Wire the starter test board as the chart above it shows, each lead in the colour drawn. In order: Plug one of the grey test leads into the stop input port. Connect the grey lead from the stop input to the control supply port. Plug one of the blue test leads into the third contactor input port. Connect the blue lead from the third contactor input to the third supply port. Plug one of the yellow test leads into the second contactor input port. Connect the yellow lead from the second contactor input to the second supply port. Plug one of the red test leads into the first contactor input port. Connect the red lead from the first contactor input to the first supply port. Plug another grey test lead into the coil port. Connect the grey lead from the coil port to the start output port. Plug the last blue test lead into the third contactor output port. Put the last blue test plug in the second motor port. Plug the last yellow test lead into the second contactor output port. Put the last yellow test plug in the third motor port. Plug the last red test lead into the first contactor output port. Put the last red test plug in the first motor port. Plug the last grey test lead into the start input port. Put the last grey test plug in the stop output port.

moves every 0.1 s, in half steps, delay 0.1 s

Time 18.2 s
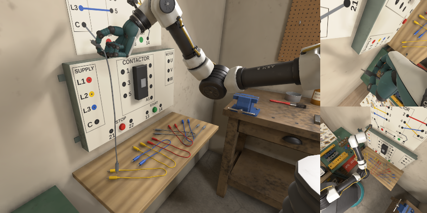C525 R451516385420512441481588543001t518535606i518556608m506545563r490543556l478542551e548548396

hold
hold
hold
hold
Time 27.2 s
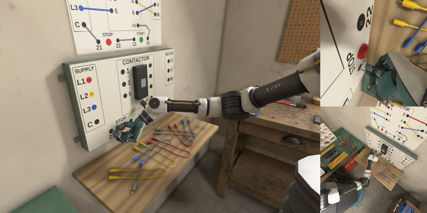C525 R448608406410498456495600504001t519535606i519556608m506545563r490543556l478542551e569571396

R498500497501498502500
R496500498
R496500500
R494496501
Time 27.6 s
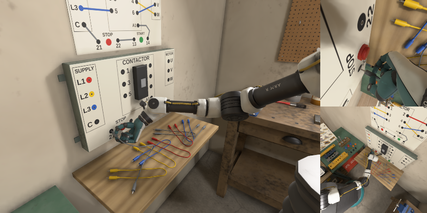C525 R447609406411497455495600504001t519535606i519556608m506545563r490543556l478542551e568571395

R497496502
hold
hold
hold
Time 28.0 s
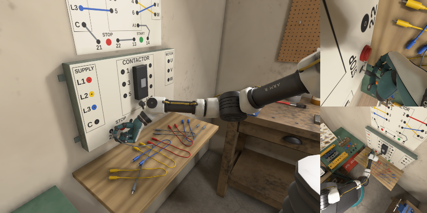C525 R446610407411497455495600504001t519535606i519556608m506545563r490543556l478542551e566571394

R506494506
R510492513
R506492515
R497492511t501508497i501490494
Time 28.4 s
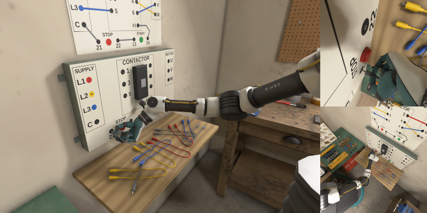C525 R447609408411497455495600504001t518535606i519557608m506545563r490543556l478542551e566571395

R492492509t501510496i502488493
R491494508t502512495i503487492
Rt502513493i503486491
Rt503515492i504485489
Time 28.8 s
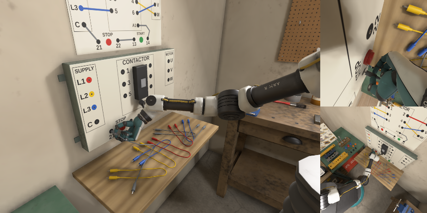C525 R446609410411497455495600504001t517535607i518557608m506545563r490543556l478542551e564570394

hold
hold
R500492500t502508496i502491495
Rt501500500i500499500
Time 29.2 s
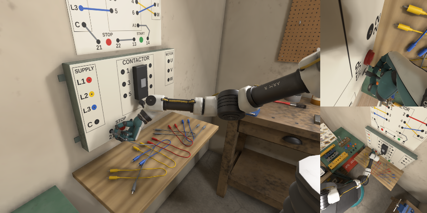C525 R446609410411497455495600504001t517535607i518557608m506545563r490543556l478542551e564569394

R503494498t500498500i500502500
R504494495499502498500t500496501i500504500
R509494483491504489500t500496500
R513492474485504481500t500498500
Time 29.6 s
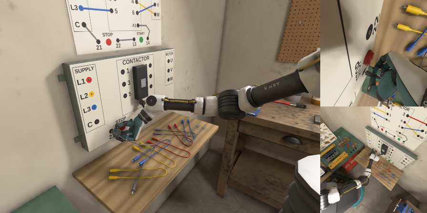C525 R447609410410498456496600503006t517532607i518560608m506545563r490543556l478542551e565570394

R513494479489504485500t500501500i500502500m500500501
R508494491496502493500i499502500r500500501l500500501
Rm500499505r500498504l500498504
Rt500505499i500495499m500498511r500497510l501497509
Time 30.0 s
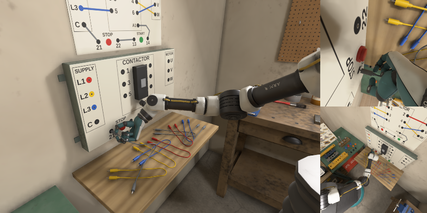C525 R448609407409503458504600497007t517532607i518562608m506545564r490543557l478542551e566570395

hold
Ri501495500
Rt500502500i501495500
R502496496i500500501
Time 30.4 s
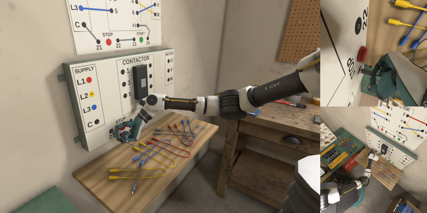C525 R448609407409503458504600497000t517536606i519557608m506543574r490540566l479539560e566570395

Rt500498499i500498499
Rt501503498i501494497m500500498r500501498l500501498
Rt501507496i502491495m500500497r500500497l501500497
R501496497t501505498i501494497m500500497r500500497l501500497
